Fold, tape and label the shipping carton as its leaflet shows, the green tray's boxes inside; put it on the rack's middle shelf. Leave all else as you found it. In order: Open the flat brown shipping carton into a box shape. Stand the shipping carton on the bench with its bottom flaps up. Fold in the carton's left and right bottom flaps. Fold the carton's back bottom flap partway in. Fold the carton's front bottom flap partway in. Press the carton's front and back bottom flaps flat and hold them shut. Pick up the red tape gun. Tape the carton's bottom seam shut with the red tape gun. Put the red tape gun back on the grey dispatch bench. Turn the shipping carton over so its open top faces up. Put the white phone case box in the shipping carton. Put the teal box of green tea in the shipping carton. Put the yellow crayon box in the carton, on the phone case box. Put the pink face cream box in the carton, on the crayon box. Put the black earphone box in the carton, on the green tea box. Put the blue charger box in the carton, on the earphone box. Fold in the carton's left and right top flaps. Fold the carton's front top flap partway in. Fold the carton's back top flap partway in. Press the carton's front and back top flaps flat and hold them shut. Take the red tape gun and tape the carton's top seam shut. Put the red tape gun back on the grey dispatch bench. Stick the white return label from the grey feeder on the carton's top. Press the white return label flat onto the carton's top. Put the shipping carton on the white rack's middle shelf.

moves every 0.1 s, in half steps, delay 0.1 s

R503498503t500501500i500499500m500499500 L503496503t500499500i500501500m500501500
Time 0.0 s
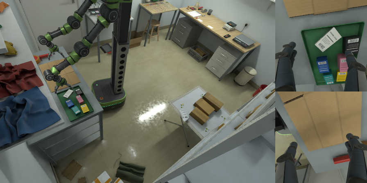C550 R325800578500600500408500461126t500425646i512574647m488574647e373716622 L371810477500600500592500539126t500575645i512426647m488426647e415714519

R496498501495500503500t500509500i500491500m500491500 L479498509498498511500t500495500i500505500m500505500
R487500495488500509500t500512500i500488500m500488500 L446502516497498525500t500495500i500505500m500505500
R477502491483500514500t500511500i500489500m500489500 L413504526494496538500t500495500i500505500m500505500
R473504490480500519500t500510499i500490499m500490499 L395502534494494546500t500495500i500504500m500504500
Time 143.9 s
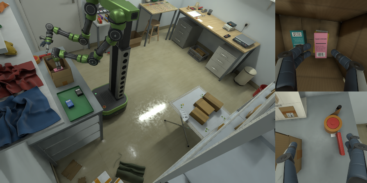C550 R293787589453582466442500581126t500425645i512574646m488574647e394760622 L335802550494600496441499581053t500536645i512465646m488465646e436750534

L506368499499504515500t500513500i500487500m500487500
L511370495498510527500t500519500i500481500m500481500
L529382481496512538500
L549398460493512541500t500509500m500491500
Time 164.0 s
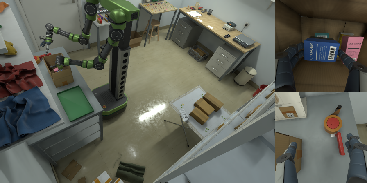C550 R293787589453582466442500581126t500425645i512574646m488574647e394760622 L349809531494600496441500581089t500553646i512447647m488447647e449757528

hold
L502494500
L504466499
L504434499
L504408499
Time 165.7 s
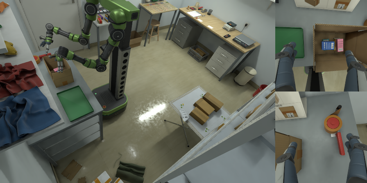C550 R293787589453582466442500581126t500425645i512574646m488574647e394760622 L357768513472596495449490585126t500576645i512426647m488427647e454758523

L563510361502492500500
L563516361504492499500
L561520361503492497500
L561524359505492497500
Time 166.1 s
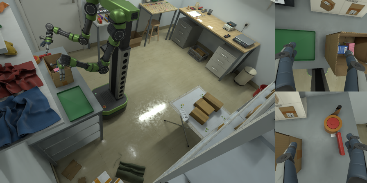C550 R293787589453582466442500581126t500425645i512574646m488574647e394760622 L366769491471596495446488583126t500576645i512426647m488426646e458759517

L556526366507494496500
L542520403
L526512443
hold
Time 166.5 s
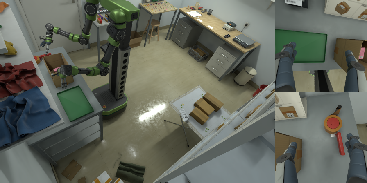C550 R293787589453582466442500581126t500425645i512574646m488574647e394760622 L375773470473596498443486581126t500576645i512426647m488426646e459758509

L505498495500498500500
hold
hold
B500499500
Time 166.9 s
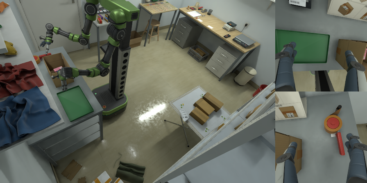C550 R294787589453582466442500581126t500425645i512574646m488574647e394760622 L376774467473596498442486580126t500576645i512426647m488426646e459757508

B497493500
B491482500
B485469500
B480457500
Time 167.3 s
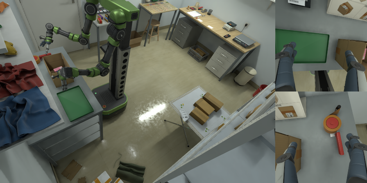C550 R293786590453582467442499581126t500425645i512574646m488574647e393760625 L375774469473596499442485580126t500576645i512426647m488426646e459757511

B476448500
B474443501
B473443501
B475446500
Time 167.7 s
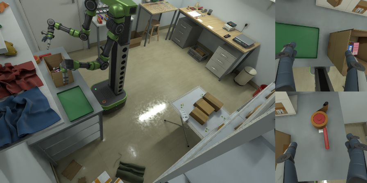C550 R289787614453582466442500581126t500425645i512574646m488574647e389760647 L371773493473596498442486580126t500576645i512426647m488426646e455757533

B478452500
B482461500
B487473500
B493486500
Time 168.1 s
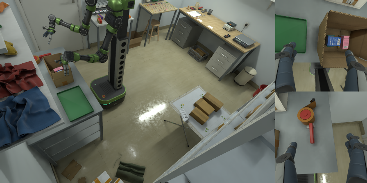C550 R284787636453582466441500581126t500425645i512574646m488574647e385760669 L367773515473596498442486580126t500576645i512426647m488426646e450757555

hold
hold
hold
hold
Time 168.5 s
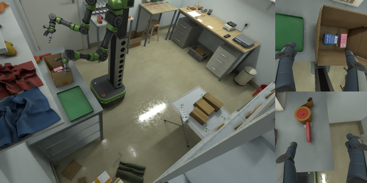C550 R284787639453582466441500581126t500425645i512574646m488574647e384760673 L367774518473596498442486580126t500576645i512426647m488426646e450757559

hold
hold
hold
hold
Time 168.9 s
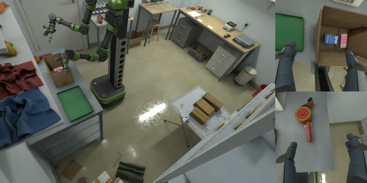C550 R284787639453582466441500581126t500425645i512574646m488574647e384760673 L367774518473596498442486580126t500576645i512426647m488426646e450757559

hold
R517484457505500493500 L501502506500500498500
R531470417509500486500 L500506516497500497500
R541458382512500481500 L499508525497500495500
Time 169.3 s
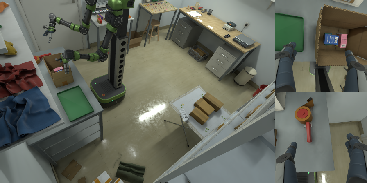C550 R284786638454582467442500581126t500425645i512574646m488574647e384760672 L366774518473596498442486580126t500576645i512426647m488426646e450757559

R546454369514500479500 L498510527496500493500
R548454364513498477500 L498510527496500493500
R549454362513498477500 L498510527496500493500
R549454362513498477500 L498510527496500493500
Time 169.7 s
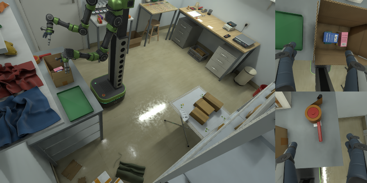C550 R291780619463589473442501581126t500425645i512574646m488574647e381759666 L366775522477597496441489580126t500576645i512426647m488426646e450758561

R549454364513500477500 L498510527496500493500
R549456364511500477500 L500512527
R551462363510500479500 L499512525497502495500
R555474361507498486500 L503514522
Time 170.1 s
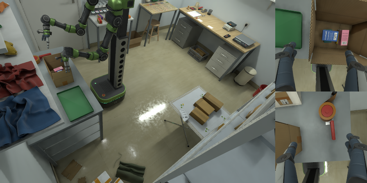C550 R298774598475595480442502581126t500425645i512574646m488574647e374755656 L365777526481598494441493580126t500576645i512426647m488426646e450758563

R557486362504498491500 L504516520497500497500
R561496361 L506518519499500496500
R562506363502500498500 L508520517
R558520366 L511522514
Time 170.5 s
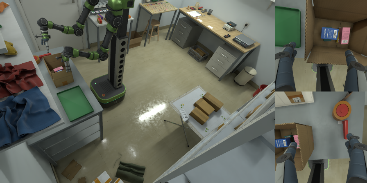C550 R306771576482597483441503581126t500425645i512574646m488574647e372751645 L366780529483598493441496581126t500576645i512426647m488426646e451759565

R551538372 L513524511
R538566385 L513524511
R523586403 L513522511
R502574428 L520516516
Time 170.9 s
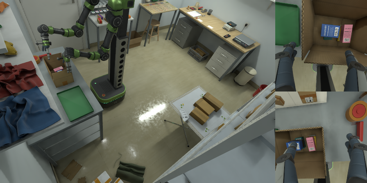C550 R314776556483597484441503581126t500425645i512574646m488574647e373748636 L367784531484598493441496581126t500576645i512426647m488426646e453760567

R483546453 L527510521
R470518468 L534502525
R468504476 L535500527
R476500483 L527500521
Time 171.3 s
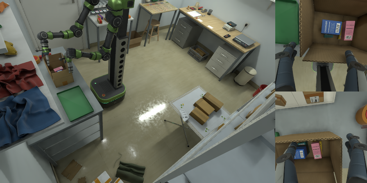C550 R313785545483597484441503581126t500425645i512574646m488574647e372745631 L371786533484598493441496581126t500576645i512426647m488426646e457761570

R490498494 L513500511
R522498518 L481498488
R548492542 L456498469
R548458559 L450494462500502502500
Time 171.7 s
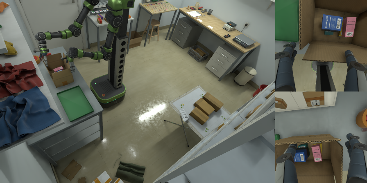C550 R311785544482597484441503581126t500425645i512574646m488574647e370743629 L373786535484598493441496580126t500575646i512426647m488426646e459762572

R528422572498500502500 L462492469501500506500
R498414593497500507500 L475490479502500508500
R477434616494500512500 L484490483504500509500
R465462637493502514500 L486490485504500509500
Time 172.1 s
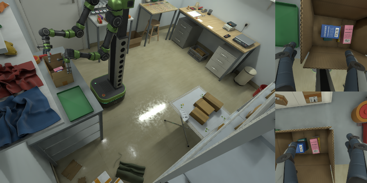C550 R316777553481597482441503581126t500425645i512574646m488574647e375749636 L366785530482598494441494581126t500575646i512426647m488426646e453760567

R459486646491502516500 L487488487504500509500
R459508646492500518500 L485488487504500509500
R462528633494500518500 L485488487504500509500
R482560586495500513500 L485492495504500507500
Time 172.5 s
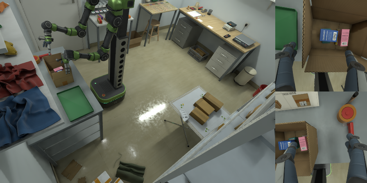C550 R310773575473594478441502581126t500425645i512574646m488574647e379755649 L364784528477597496442489580126t500575646i512426647m488426646e452759565

R505582532 L483494508503500505500
R530574477 L471496533506500507500
R545550447 L457498557508500508500
R553534433500500502500 L453506566513500511500
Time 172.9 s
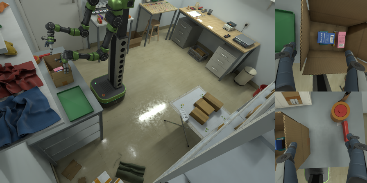C550 R309783584468592476441501581126t500425645i512574646m488574646e385759656 L360783528474597499442485580126t500575646i512426647m488426646e451759564

R553536435 L455514565513500511500
R547548444t500497499 L463528555512500510500i500501500
R537558457 L468540548507500505500m500505503
R526556472t500495498 L474550539497500497500m500507504
